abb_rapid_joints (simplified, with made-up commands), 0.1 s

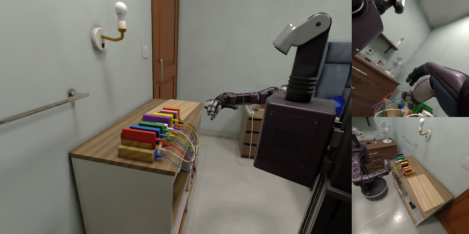R joints 76 75 -85 112 -3 57 87, 369 -123 933, -11 79 -61, 1 61 79, 21, tips 13 22 104, 20 57 105, 6 56 105, -9 33 56, -18 32 50. Torso joints 509. Base. Camera 9 608 1214, 57 -74 -34, -78 -62 3
MoveAbsJ [75.9,74.8,-84.5,111.9,-3.1,57.5,87.0], v10, fine, tool0;
g_MoveTo 21.5;
Set_thumb [12.5,22.3,104.2];
Set_index [19.6,56.7,104.8];
Set_middle [5.7,56.0,105.3];
Set_ring [-8.7,33.4,55.7];
Set_little [-18.1,32.3,49.7];
Set_torso [509.0];
Set_base [0.0,0.0,0.0];

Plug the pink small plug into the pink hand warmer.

MoveAbsJ [63.8,75.7,-86.8,112.7,10.3,59.7,77.3], v500, fine, tool0;
g_MoveTo 21.9;
Set_thumb [12.4,22.4,104.2];
Set_middle [5.2,56.6,105.0];
Set_ring [-8.7,33.8,55.3];
Set_little [-17.8,32.3,49.7];
